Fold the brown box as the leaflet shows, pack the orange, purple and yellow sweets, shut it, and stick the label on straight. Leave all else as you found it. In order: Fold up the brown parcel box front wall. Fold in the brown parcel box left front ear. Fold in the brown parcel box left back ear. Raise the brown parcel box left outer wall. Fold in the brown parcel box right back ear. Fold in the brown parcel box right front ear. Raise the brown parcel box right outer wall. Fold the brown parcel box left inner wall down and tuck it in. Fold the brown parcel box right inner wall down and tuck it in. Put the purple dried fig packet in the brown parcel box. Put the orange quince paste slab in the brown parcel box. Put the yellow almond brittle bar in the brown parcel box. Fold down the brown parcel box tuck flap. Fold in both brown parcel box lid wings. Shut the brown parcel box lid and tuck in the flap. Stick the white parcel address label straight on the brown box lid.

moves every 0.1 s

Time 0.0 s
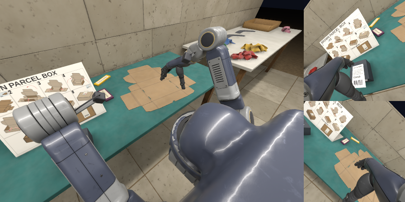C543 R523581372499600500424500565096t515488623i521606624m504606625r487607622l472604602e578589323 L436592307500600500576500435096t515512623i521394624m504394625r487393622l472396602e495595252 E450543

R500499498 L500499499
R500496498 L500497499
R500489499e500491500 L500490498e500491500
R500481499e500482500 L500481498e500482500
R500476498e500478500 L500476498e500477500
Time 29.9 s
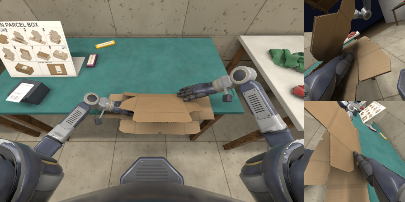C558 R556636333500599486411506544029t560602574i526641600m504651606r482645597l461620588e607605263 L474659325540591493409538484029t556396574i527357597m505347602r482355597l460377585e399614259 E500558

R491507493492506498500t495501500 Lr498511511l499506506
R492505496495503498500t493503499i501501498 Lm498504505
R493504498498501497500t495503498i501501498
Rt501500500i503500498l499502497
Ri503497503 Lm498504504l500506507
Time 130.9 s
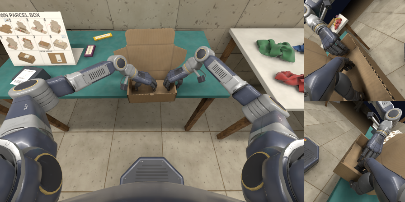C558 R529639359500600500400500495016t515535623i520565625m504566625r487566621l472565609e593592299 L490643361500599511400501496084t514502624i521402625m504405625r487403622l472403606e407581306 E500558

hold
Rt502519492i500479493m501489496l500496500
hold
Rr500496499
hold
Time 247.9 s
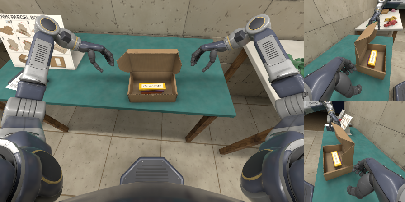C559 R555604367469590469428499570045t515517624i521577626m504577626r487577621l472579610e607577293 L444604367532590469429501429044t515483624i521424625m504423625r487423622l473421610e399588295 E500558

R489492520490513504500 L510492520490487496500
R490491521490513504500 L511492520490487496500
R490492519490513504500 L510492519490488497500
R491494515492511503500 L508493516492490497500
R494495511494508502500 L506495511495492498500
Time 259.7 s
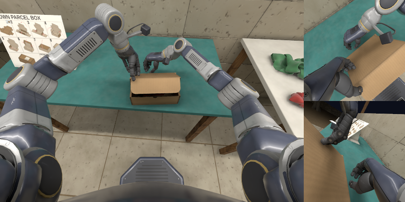C559 R495630384473596495415479548012t515533624i521560625m504560626r487561622l473563609e573587311 L480604350511586450490451414059t516486625i521415626m504407625r487407622l473409608e410571310 E500558

R500499498 L502502495512495501500t499511499i500494499l499498499
L501501494514497501500i500493500r500501500
L501501494514498501500t500511499
L501501496509499500500t500504499
Lt500501500
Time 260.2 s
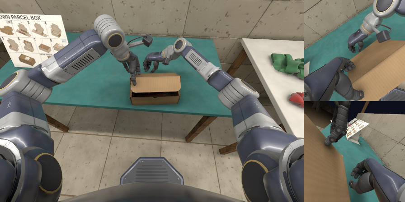C558 R495630384473596495415479548012t515533624i521560625m504560626r487561622l473563609e573587311 L481605349512594469494470405075t515498624i521408626m504408625r487408622l473410609e406573307 E500558

hold
hold
R499499496500498500500 L500502496505500500500t500498501i500502500r500501500l499498499
R497499494500497500500 L501503493509499500500i500503500m500502501r500503500l499499500e492503494
R498499495 L501504492511498499500t500492500i500502500m500502500r500506500l499501500e492503493
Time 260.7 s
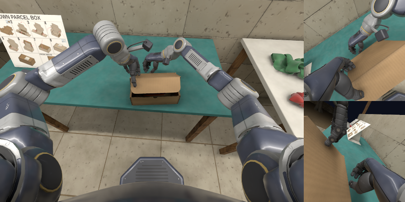C559 R494629383473596494414479546012t515533624i521560625m504560626r487561622l473563609e573587311 L481606348513597478495478403073t515498625i521410626m504409625r487409622l473411609e404574305 E500558

L500505493511498499500t501491500i500502500m500502500
L500508495513499499500
R500500499 L500509496516500500500t501493500i500503500m500503500r500503500l500502500
L501507497514500500500t501493500i500503500m500504500r500503500l500503500
L501505499510500499500i500503500r500503500l500503500
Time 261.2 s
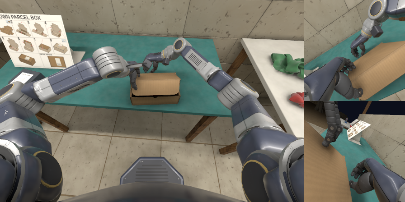C558 R494629383473596494414479546012t515533624i521560625m504560626r487561622l473563609e573587311 L481609347514599500496501400064t515492624i521413626m504412625r487415622l473413609e399579300 E500558

L500504500508500499500t501493500i500503500m500503500r500503500l500503500
L500504500508500500500t501493500i500503500m500503500r500503500l500503500
L501504500507501500500
L500504501506501500500t501493500i500503500m500504500r500503500l500503500
L500503501507500500500r500503500e497504495
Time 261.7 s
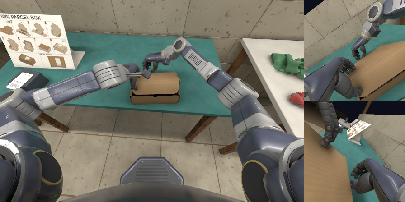C558 R494629383473596494414479546012t515533624i521560625m504560626r487561622l473563609e573587312 L481611347515598514495515401055t515488624i521418626m504417625r487420622l473418609e397583296 E500558

L500504500507500500500
L500505499507500500500t500493500i500503500m500503500r500502500l500502500
L500507498507500499500r500502500
L500508497507500499500
L500509496507500500500t501495500m500501500
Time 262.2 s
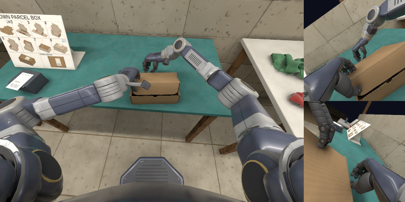C558 R494629383473596494414479546012t514533624i521560625m504560626r487561622l473563609e573587312 L481614347516595526494528404050t515486625i521421626m504419625r487422622l473420609e396587292 E500558

L500511495508500500500t500499500i500499500m500501500r500499500
L500513494509500500500t500501500m500499500l500499500e497513487
Rt501500501 L500515494509499500500t500502500i500498500r500498500l500498500e497513487
Rt502500501 L501514495508500499500m500499500
L501509496
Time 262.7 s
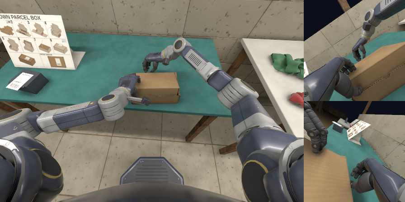C558 R494630383474596494414479546012t515533625i521560625m504560626r487561622l473563609e573587312 L481620344517590541495542409055t514488625i521419626m504417625r487420622l473419609e394593285 E500558

L500504498501500500500
Lt500499500
hold
Rt501499499 Lt501501500i500497500m500499500r500498500l500498500
L500501498497500500500t501502500
L500501497494500501500t501504500i500496500m500496500r500495500l500496500
